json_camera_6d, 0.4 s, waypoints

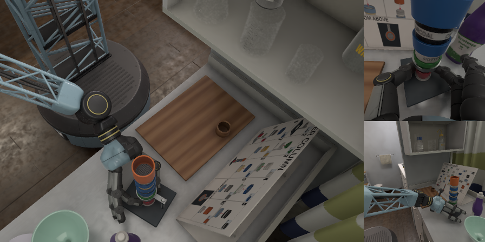R -102 202 871, 50 86 13, -76 50 -41, 37, tips 0 -32 175, 30 95 177, 0 28 178, -30 95 176. Camera 909, 6 -48 -87
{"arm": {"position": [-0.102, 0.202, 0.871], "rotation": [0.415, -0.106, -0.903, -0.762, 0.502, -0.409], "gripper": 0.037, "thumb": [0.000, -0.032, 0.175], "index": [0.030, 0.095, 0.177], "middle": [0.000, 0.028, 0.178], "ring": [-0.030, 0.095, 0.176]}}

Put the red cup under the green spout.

{"arm": {"position": [-0.102, 0.201, 0.869], "rotation": [0.416, -0.106, -0.903, -0.762, 0.502, -0.410], "gripper": 0.022, "thumb": [0.000, -0.025, 0.174], "index": [0.030, 0.095, 0.177], "middle": [0.000, 0.018, 0.175], "ring": [-0.030, 0.095, 0.177]}}
